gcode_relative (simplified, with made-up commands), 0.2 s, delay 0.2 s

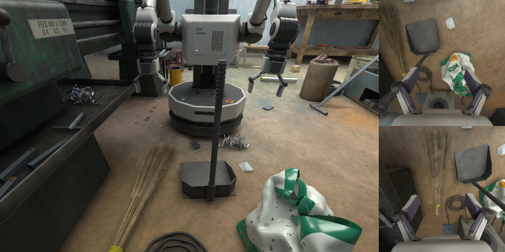R 603 -225 460, 0 0 -100, 0 100 0, 96. L 615 216 477, 2 -9 -100, 6 99 -9, 96. Camera 1303 -1 733, -85 -8 -52, -10 100 0

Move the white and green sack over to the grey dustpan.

T2 G91 G1 X39.8 Y-0.4 Z-32.9 A-6.9 B-9.8 C-3.8 S85.0
